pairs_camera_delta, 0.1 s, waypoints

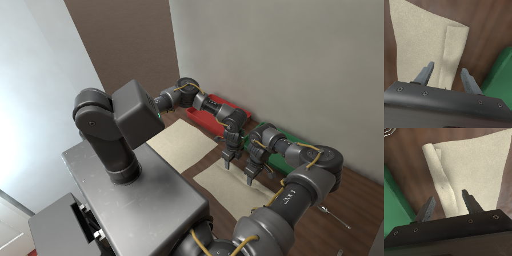R 291 233 950, 11 71 69, -73 53 -43, 65. L 203 174 1024, 11 71 70, 73 -53 43, 65. Base. Camera 1755, -9 -72 -68

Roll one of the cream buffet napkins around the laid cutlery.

R: position x=+1 y=-3 z=+0 rotation rx=-0.6 ry=-0.5 rz=+0.6 | L: position x=+1 y=-2 z=-1 rotation rx=-0.9 ry=-0.8 rz=+1.0 | base forward=+0 left=+0 turn_left=+0.0
